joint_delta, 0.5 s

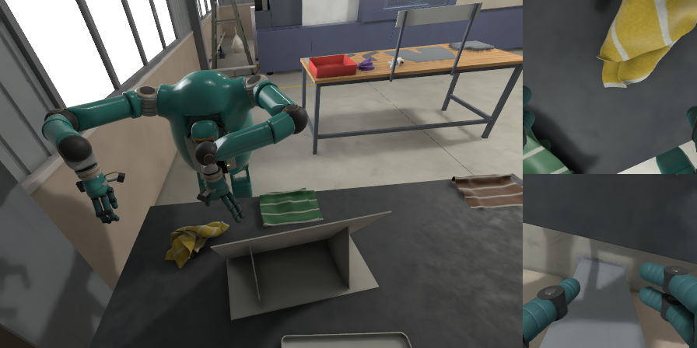R joints 90 66 -68 91 96 -92 27, 512 -259 165, 3 1 -100, 95 30 3, 50, tips 0 -34 145, 12 33 146, -12 33 146. L joints 92 43 -76 96 -91 86 -54, 462 77 84, 1 2 -100, -58 -82 -2, 126, tips 0 75 145, 12 -73 147, -12 -73 147. Torso joints 479. Base. Camera 1106 248 720, -79 -3 -61, 3 100 -9

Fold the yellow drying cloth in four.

R500500500500500500500501t500500500i500500500m500501500 L498490498496498499536483t500488500i500512500m500512500
